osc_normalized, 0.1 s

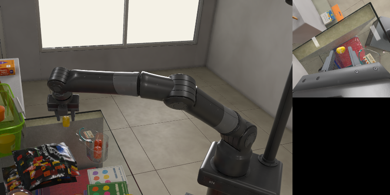R 379 -625 1047, -35 -21 -91, -51 86 0, 44. Camera 1244 54 1722, -82 -33 -47, -41 91 8

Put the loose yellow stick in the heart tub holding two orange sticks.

[-0.007, -0.004, 0.015, 0.083, -0.140, -0.003, 0.20]
